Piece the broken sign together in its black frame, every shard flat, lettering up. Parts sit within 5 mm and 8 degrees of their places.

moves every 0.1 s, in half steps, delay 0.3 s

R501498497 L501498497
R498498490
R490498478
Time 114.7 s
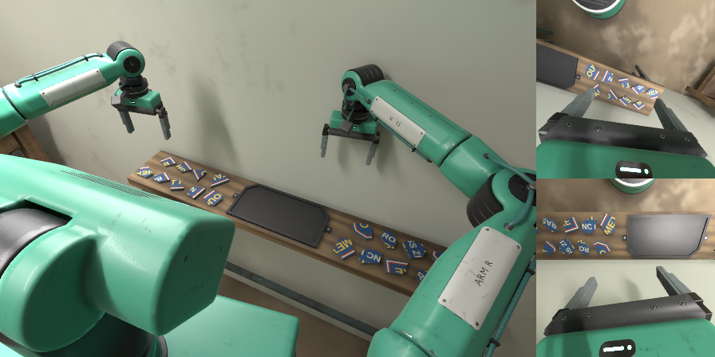C543 R552629409500600500404500527110e596587327 L414625433500600500404500527110e346585370

R480498457
R469498433
R463496416
R460496410
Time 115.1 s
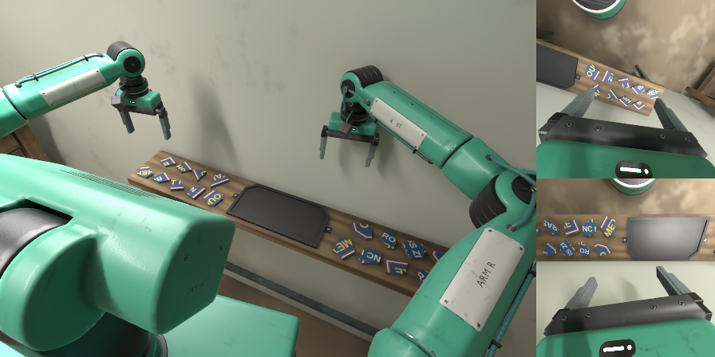C543 R550629405501600500404501526110e598587325 L414625433500600500404500527110e346585370

R463498420
R469500433e513494481
R477500451
R485498467
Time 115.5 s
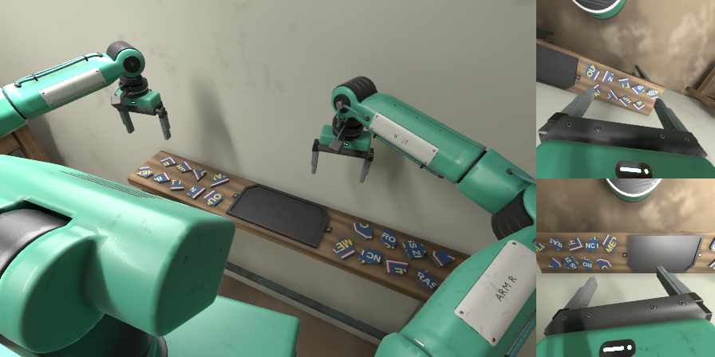C543 R542629388501600501404501526110e603587318 L414625432500600500404500527110e346585370

R491498482
R498498492
hold
hold
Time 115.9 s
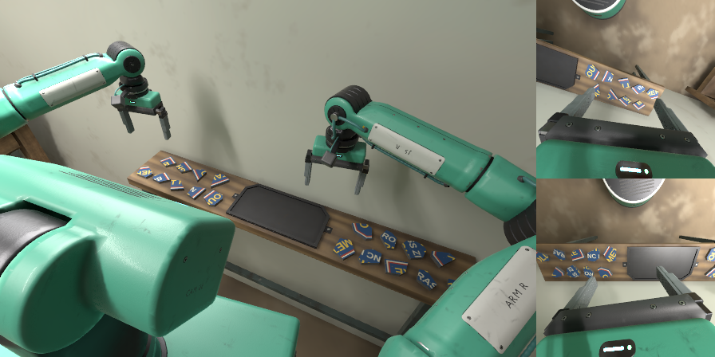C543 R539629380501600500404501527110e605586315 L414625433500600500404500527110e346585370

hold
hold
hold
R500498496
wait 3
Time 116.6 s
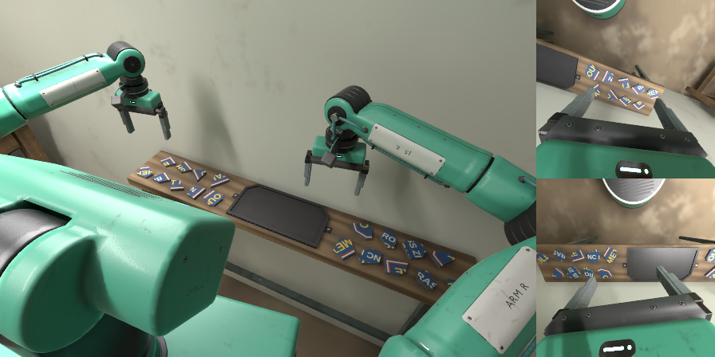C543 R539629380500600500404501527110e605586315 L414625433500600500404500527110e346585370

hold
R496498495500502504500
R486500493500506509500
R474502492498512514500e500500500
R463502491497518521500
R453500489495522527500e502504499
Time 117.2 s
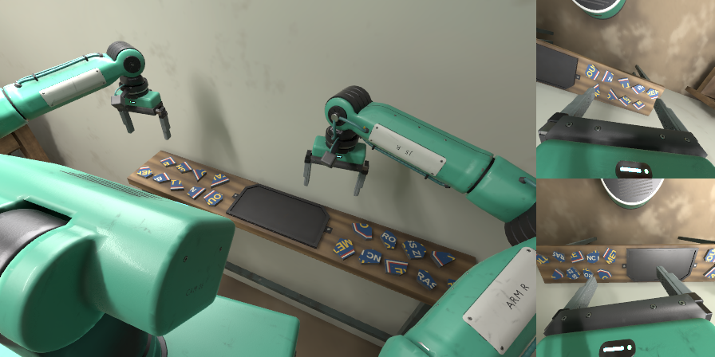C543 R537629380498600500404498528110e605587315 L414625433500600500404500527110e346585370

R444500484493528532500e502506499
R435494484488534536500e506508495
R428486483483540543500e504512498
R422478484478546548500e506512495
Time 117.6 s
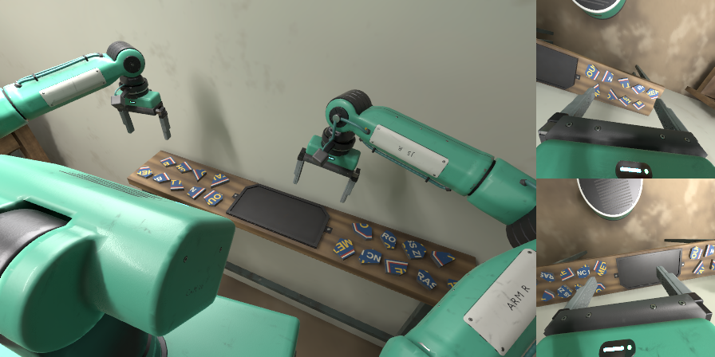C543 R528630378479598498412482544110e606587314 L414625433500600500404500527110e346585370

R417468484471550551500e508514494
R416456486462556555500e508516494
R419444492453560560500e509514491
R427434499445564561500e507514492
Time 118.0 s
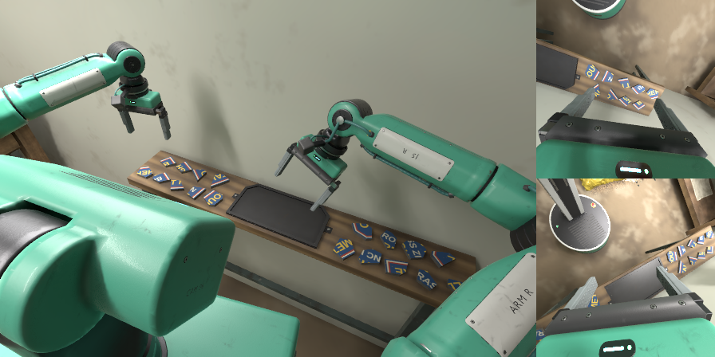C543 R511626375448585495440467573110e607589313 L414625433500600500404500527110e346585370

R435422508435566564500e509518491
R448416520425566566500e509518491
R464414532413568569500e510518489
R482420546405566571500e510518489
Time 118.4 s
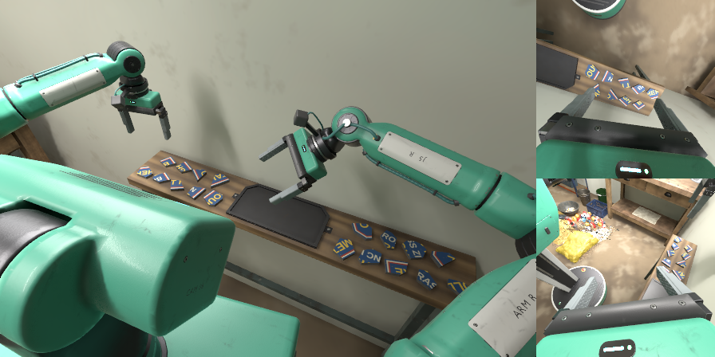C543 R495613375415553500492487599110e610591310 L414625433500600500404500527110e346585370

R500426557399564572500
R516440567394562574500
R531460571392558575500
R543486573390556576500
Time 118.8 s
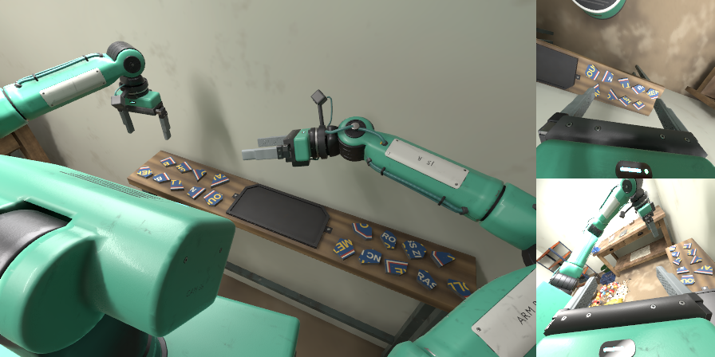C543 R491596384404514523526558577110e612593308 L414625433500600500404500527110e346585370

R553512570388556577500
R560540562387558575500
R564566547390558572500
R565590531394558570500e506518495
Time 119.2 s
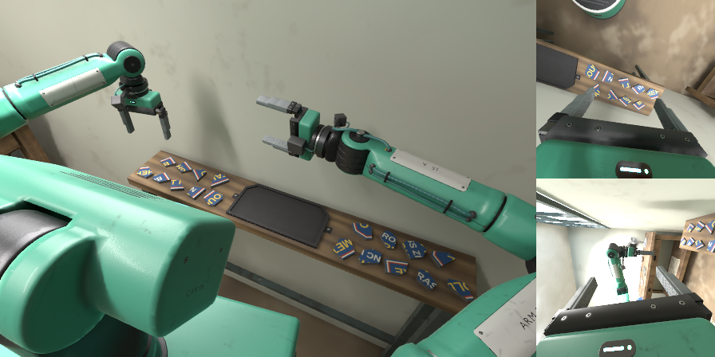C543 R499592400419498559497600500110e613596306 L414625433500600500404500527110e346585370

R565608511396560566500e505514496
R561618489400562560500e503508496
R557624466403564552500e505506496
R551620445409564545500e503504496
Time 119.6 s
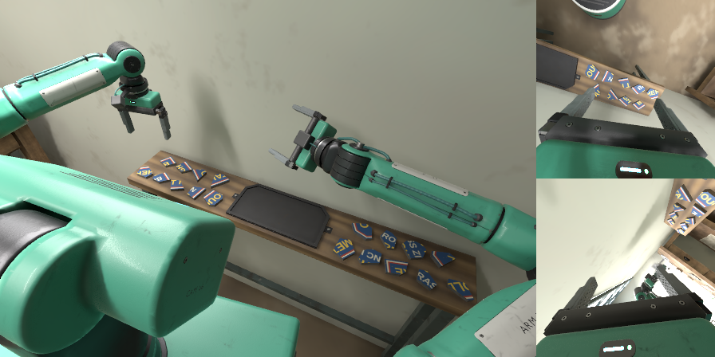C543 R512610408447521582440559446110e615600304 L414625433500600500404500527110e346585370

R547618427411564537500
R541608412419560529500
R535596402424558522500
R533580396431556513500
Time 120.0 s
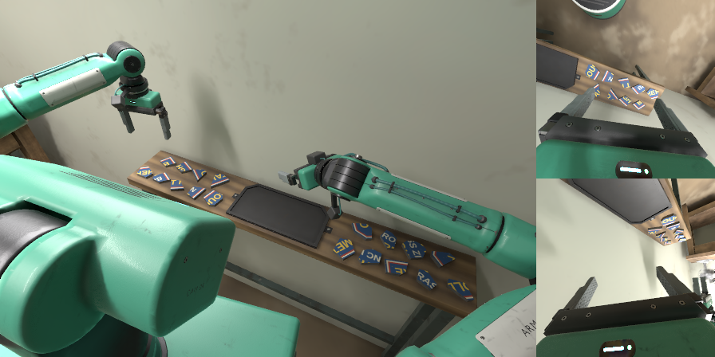C543 R523636398470562573407498464110e615601303 L414625433500600500404500527110e346585370

R530566395436552506500
R525552398442546503500
R523540403449540500500
R521526413456534496500e502510499
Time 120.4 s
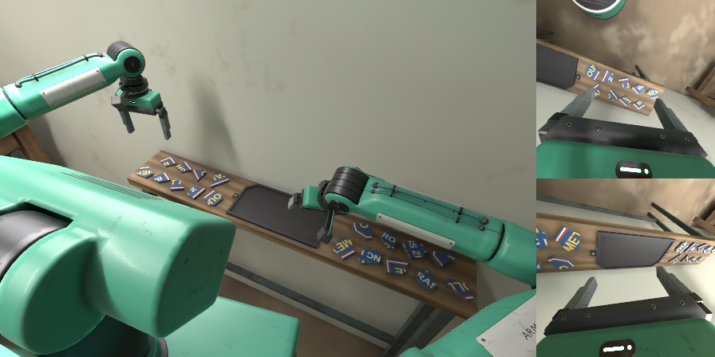C543 R531654377486589543403479511110e616602302 L414625433500600500404500527110e346585370

R518518425463528493500e498510505
R515512438471522494500e497504504
R512506450477518493500e501506502
R508504461482514495500e499506503
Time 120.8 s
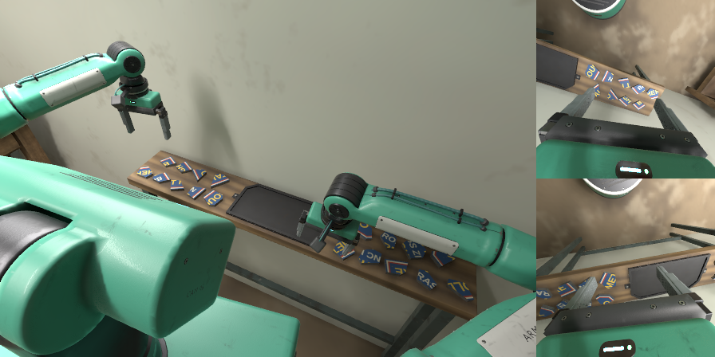C543 R535661358495599514410490542110e617604301 L414625433500600500404500527110e346585370

R504502476489508496500
R503500488495502498500
hold
hold
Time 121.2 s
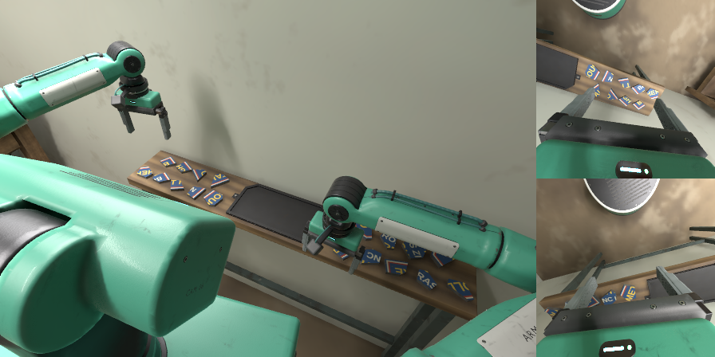C543 R537662350500600501414499551110e617605301 L414625433500600500404500527110e346585370

hold
B502504496
B508515488
B516529476
B524541466
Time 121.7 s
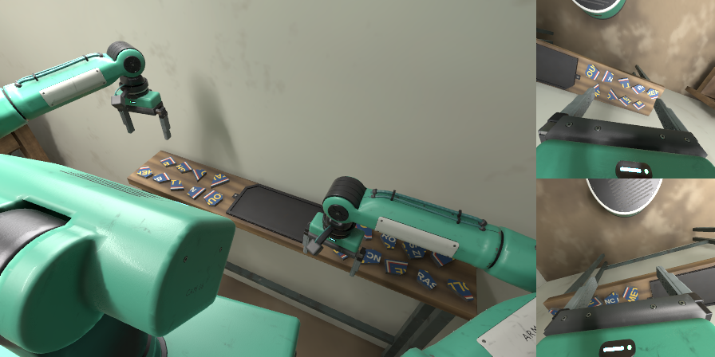C543 R537662350500600500414500552110e616604301 L414625433500600500404500527110e346585370

B528547461
B528547461
B524542465
B518532473
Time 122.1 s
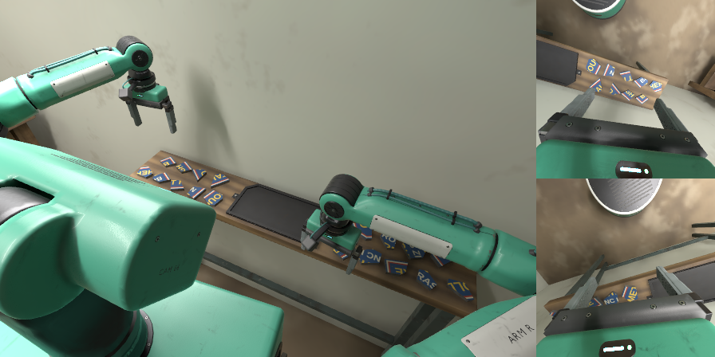C543 R534662354500600500419500558110e607604300 L417625446500600500406500534110e345585393

B510518485
hold
hold
hold
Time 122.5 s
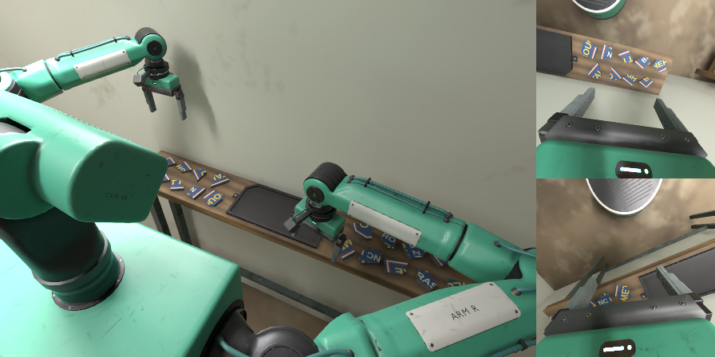C543 R529662362500600499424501565110e599604299 L421626464500600500410501543110e345585413

hold
hold
hold
hold
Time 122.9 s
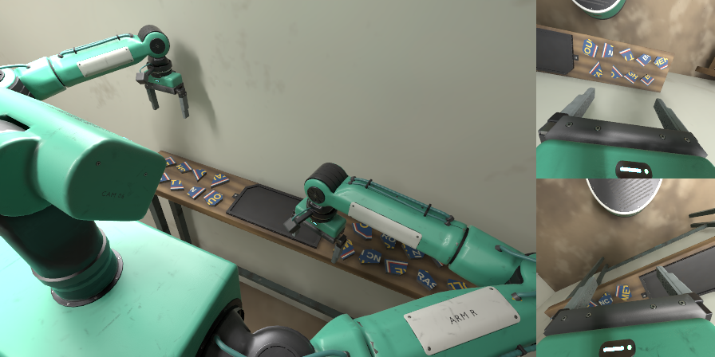C543 R530662360500600500424500566110e599604299 L422625463500600500410500543110e345585413

hold
R519504498500510500460 L508512494500504500460
R542510500500522500460 L521534492502510499460
R576522502500540500460 L539566488504520498460
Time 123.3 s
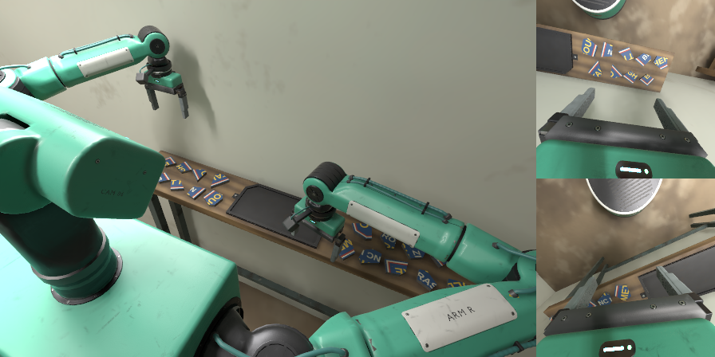C543 R529662361500600500424500565110e599604299 L422625464500600500410500543110e345585413

R605530502500554500464 L554588483504528498469
R624534501500562500500 L561604480504532498500e533532522
R630536503502566499500 L564610481503534496500e537530522
R630536503502570499500 L564612481505536496500
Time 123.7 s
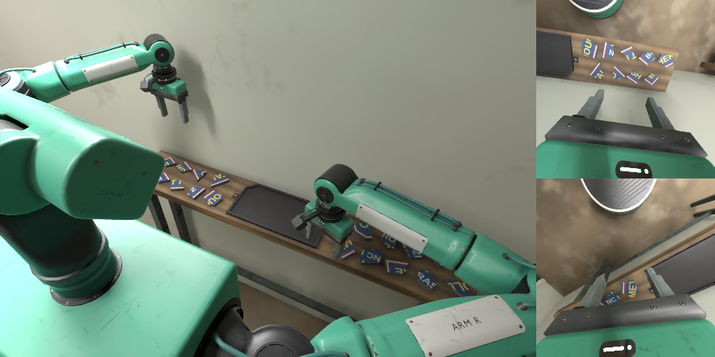C543 R541665362500600500440500580057e601607289 L427635463501600501415500552060e347590416

R627536502499568498500e502508457 L564612481505534496500
R621534503499564498500e498504472 L562610482503532496500
R610536504501558497500 L558608482503532496500
R580540502502542499500 L542592487503524496500
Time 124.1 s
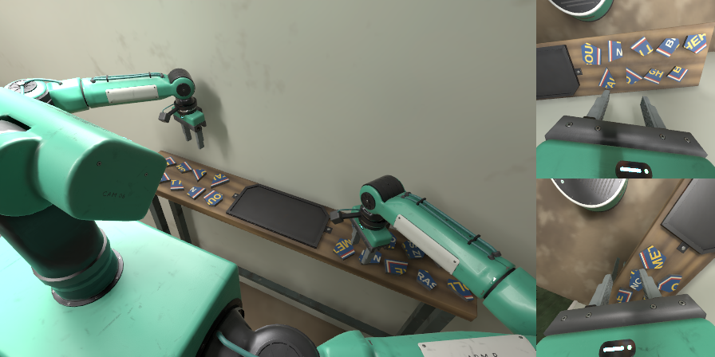C543 R568673363499600500485500599050e603610275 L441659459503600504430500572058e355597421

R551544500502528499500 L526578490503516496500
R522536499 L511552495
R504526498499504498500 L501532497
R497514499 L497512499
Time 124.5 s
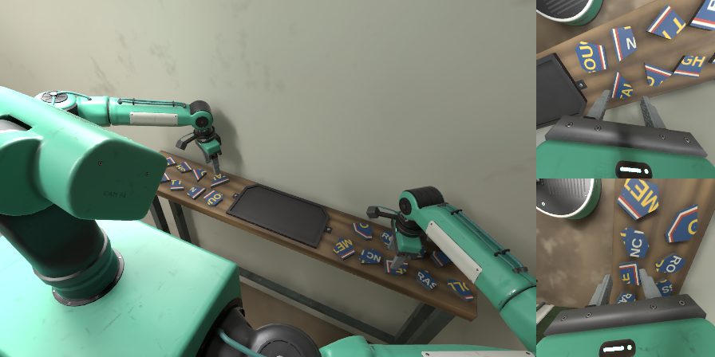C543 R589682364499600500522500598050e603612272 L452680456506600504446500584058e363606424

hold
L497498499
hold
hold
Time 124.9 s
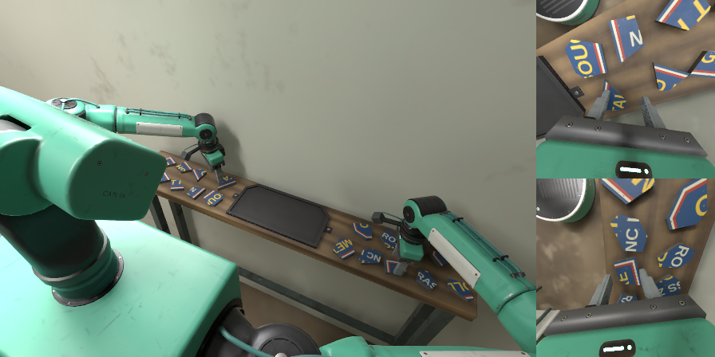C543 R590687364500600500525500597050e603614273 L453687456507600505448499585058e364609424

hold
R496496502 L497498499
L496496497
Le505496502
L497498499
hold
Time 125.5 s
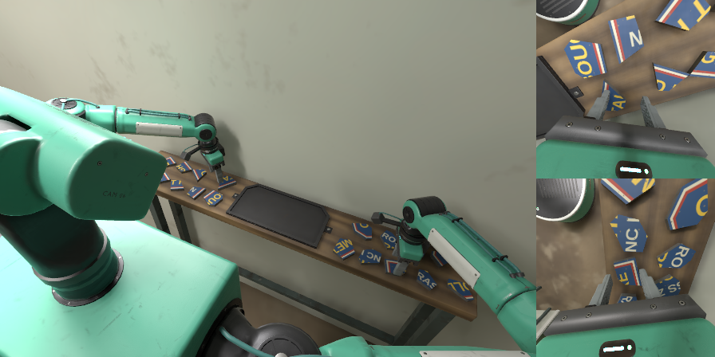C543 R590687364500600500525500597050e603614273 L453687456507600505447499585058e364609424

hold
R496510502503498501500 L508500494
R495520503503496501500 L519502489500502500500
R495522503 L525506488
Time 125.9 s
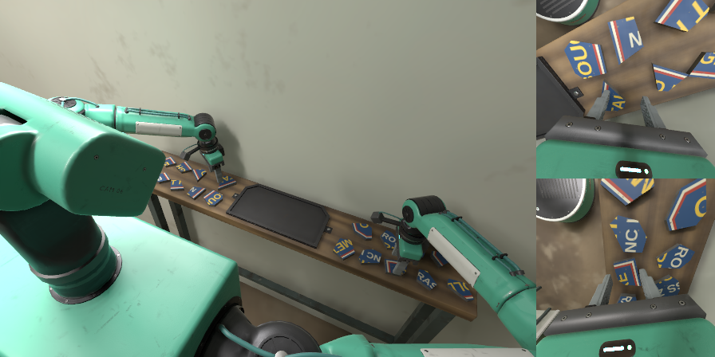C543 R590687364500600500525500597050e603613273 L453687456507600505447499585058e364608424

R498516501 L527506492500502500500
R497510499 L522508494500502500500
R497506499 L514510496
R497504499 L505512497
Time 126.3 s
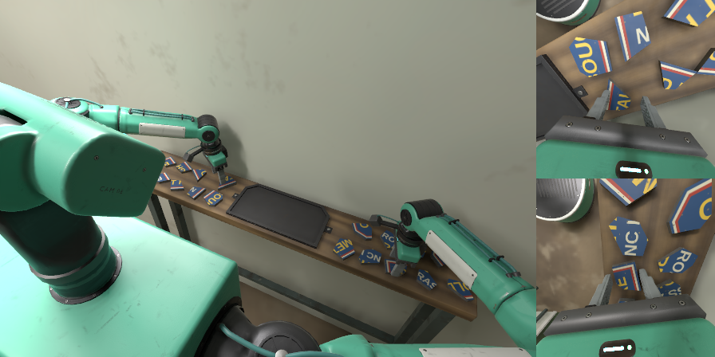C543 R590691365499600501523499597050e603614274 L457688454506600505448499586058e368609425

L499514498
L497514499
L497514499
L499508498
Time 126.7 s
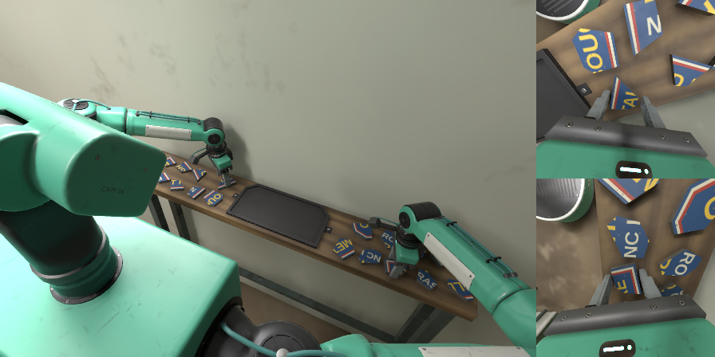C543 R590693365499600501523499597050e602615274 L460690454506600504449499586058e371611426

R499498498500500500490 L499504498500500500490
hold
hold
R497498499500500500494 L497500499500502500494
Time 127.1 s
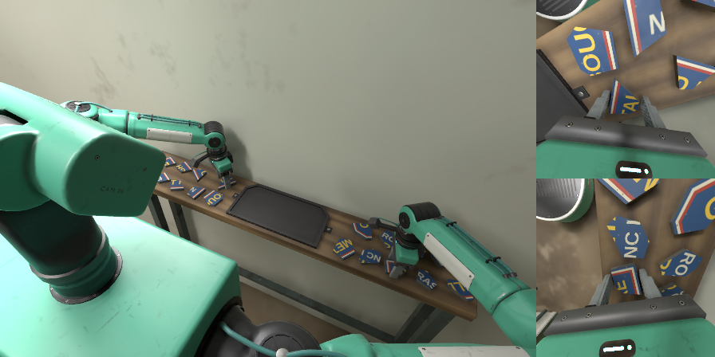C543 R590693365499600501523499597050e602615274 L460693454506600505449499586058e371612426

hold
hold
R497496499 L497498499
R497482499 L497486499
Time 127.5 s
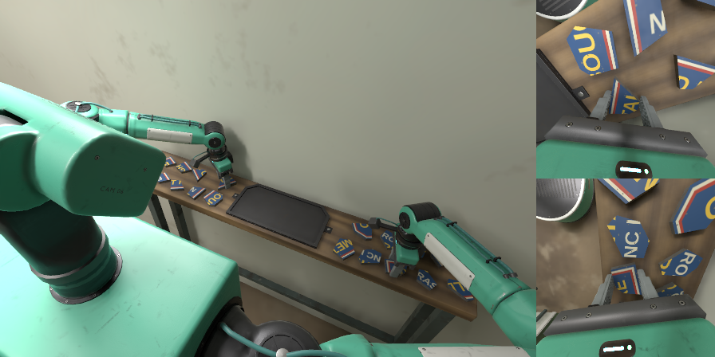C543 R590693365499600501523499597044e602615274 L460693454506600505450499586051e371612426

R496466500500496500500 L497472499500496500500
R485456505500480500500 L495468498502480499500e498480501
R470458512500460500500 L491474500502462499500
R458472520500442500500e500490529 L487484501500446500500
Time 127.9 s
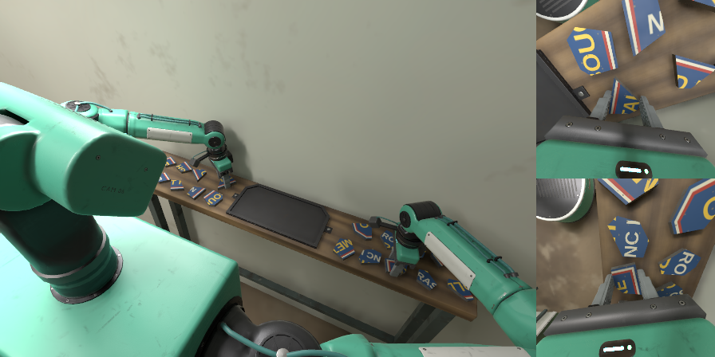C543 R590691365499600501523500597044e602614274 L460691454506600504449499586051e371612426

R449486524500430500500e498492543 L484492503500436500500
R446494526500426500500e497498546 L484498503500432500500
R446498526502424499500e497502541 L483498501502432499500
R448498525502424499500e495502546 L485498501502436499500
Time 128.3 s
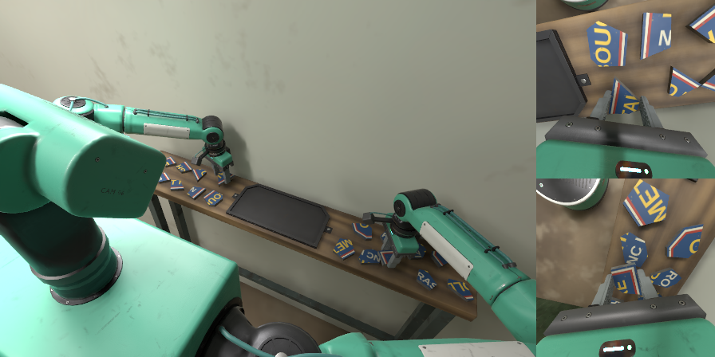C543 R582684369499600500484500599044e602612279 L458687454504600507422499562051e369608426

R447496523502424499500e493504547 L487500500500442500500
R446496526500424500500e493502547 L489502501500452500500
R448498525500424500500e492502548 L489506501500460500500
R448498525500424500500e492500548 L491518500500474500500
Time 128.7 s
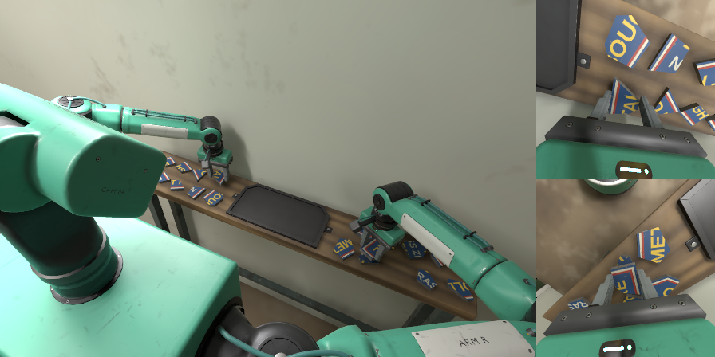C543 R571684374499600500434499575044e602612287 L455687455501600509402499520051e368608425

R446498526503424501500e490498549 L496524500502486499500
R446498526503424501500 L496522497502494499500
R446494526502424499500 L499510498
R447496523500426500500 L499506498
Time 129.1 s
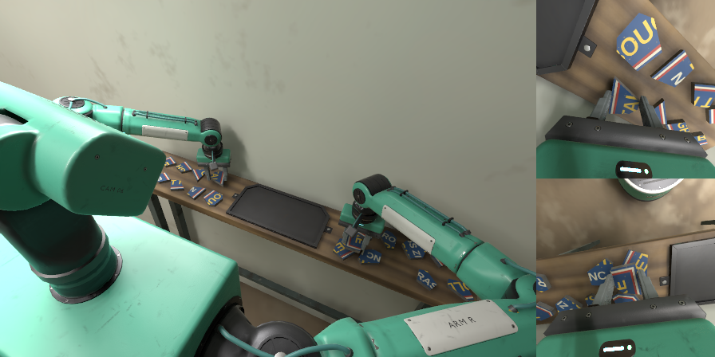C543 R561684379499600500406499535044e600612294 L454690455499600509400499500051e368608425

R447498523500424500500 L499502498500500500510
R448500525502424499500 L499500498500500500505
R448498525502424499500e480496551
R449498524502426499500e479496550
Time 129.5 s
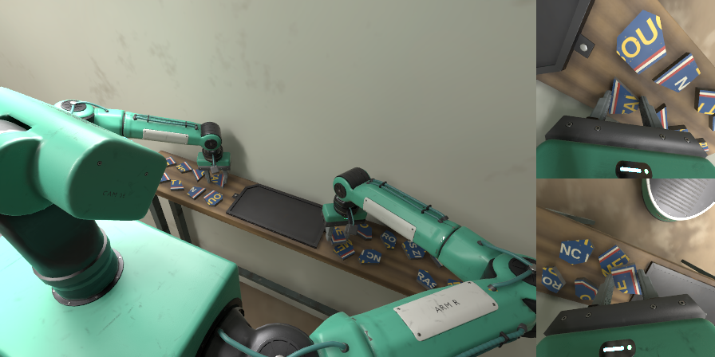C543 R549684385499600500404499473044e597613306 L454693455499600509400500498051e368611425

R453498522502430499500e478498548 L499496498
R459502517500440500500e481504540 L498492496
R467502514500452500500e484506532 L499482498
R477506508501470502500e487508524 L500476500500506500500
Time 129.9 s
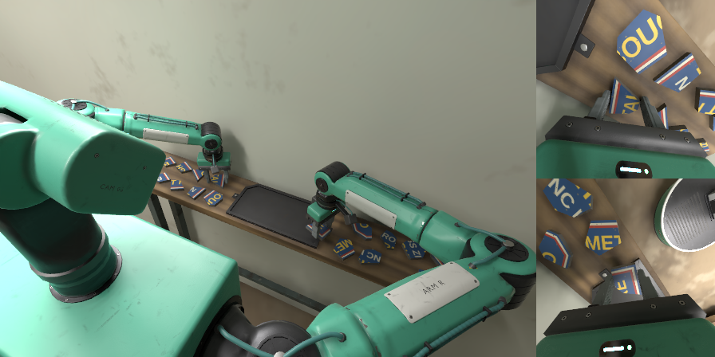C543 R538684390500600501431500428044e593612316 L454693455499600509400499498056e369610426

R488510503501484502500e492504515 L501474497502514499500
R496506500e496506506 L503478496504524500500
R499500498502498499500e496502506 L504482498504534500527
Re500502500 L504490498506544499500
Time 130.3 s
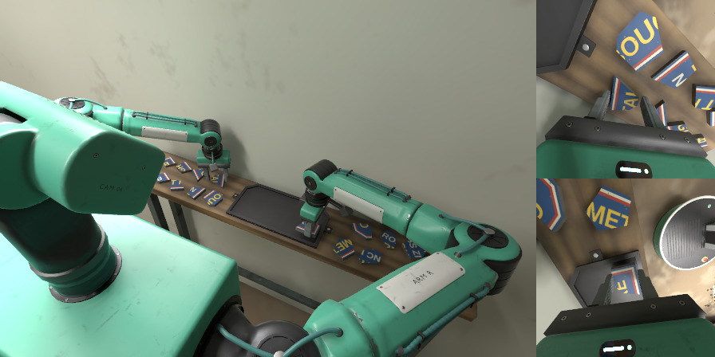C543 R533686393499600500451499413044e591613321 L454689455500600509400500503056e368609425

L504494498508554498500
L505494497509562496500
L505498497508568494500
L506498499508570494500
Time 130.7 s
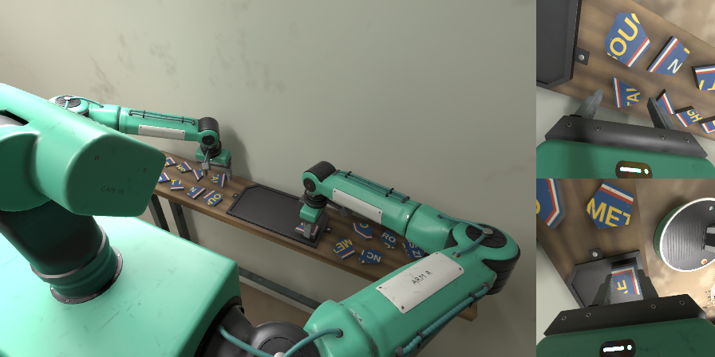C543 R533686393499600501452500412044e591613321 L454687455503599513404499528083e367607425

L505500497508568494500
L504500498506556493500e486504498
L504500498504546494500
L504500498503532496500
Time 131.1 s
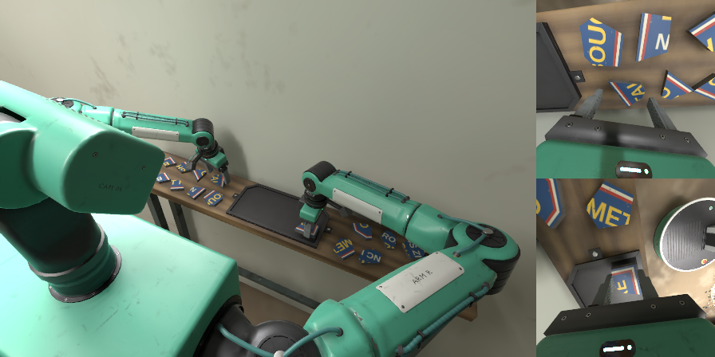C543 R533686393499600501452500412044e591613321 L456687455514598515429499570083e362608424

L501502497502518499500
L499502498500508500500
hold
hold
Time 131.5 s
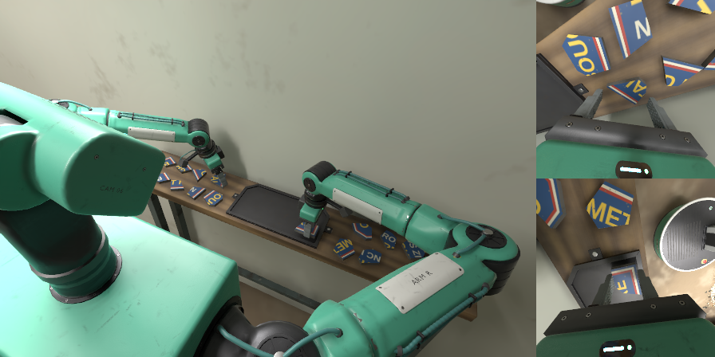C543 R533686393499600501452500412044e591613320 L457687455521597512454499589083e359609423

hold
hold
L501498497
R501498497 L502498495
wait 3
